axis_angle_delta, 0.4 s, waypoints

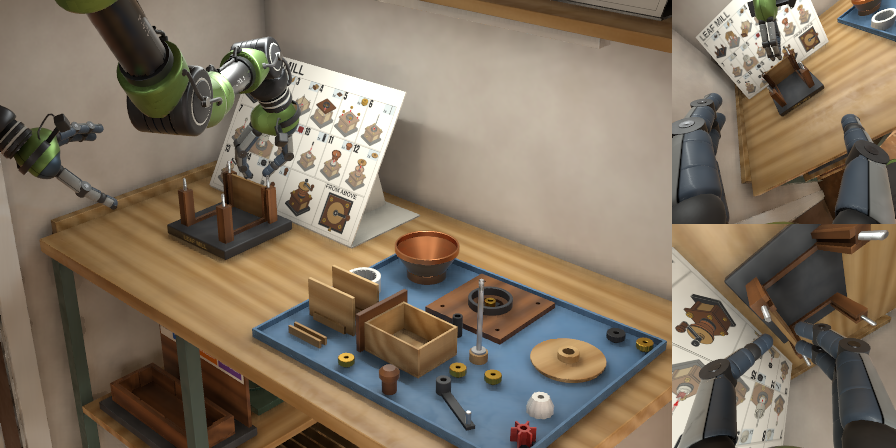R 615 88 120, -15 34 -93, -87 40 29, 24, tips 0 -21 146, 12 20 147, -12 20 147. L 307 135 211, 88 -10 -46, -37 -76 -54, 126, tips 0 75 145, 12 -74 147, -12 -74 147. Base. Camera -570 -1291 880, 64 63 -44, 69 -72 -3

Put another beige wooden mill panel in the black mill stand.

right position: 2.1 -1.5 1.0; rotation: 0.42 0.16 -0.89 44.2; gripper: 2.4; thumb: 0.0 0.0 0.0; index: 0.0 0.0 0.0; middle: 0.0 0.0 0.0
left position: 0.0 0.0 0.0; index: 0.0 0.0 0.0; middle: 0.0 0.0 0.0
base: 0.0 0.1 0.0
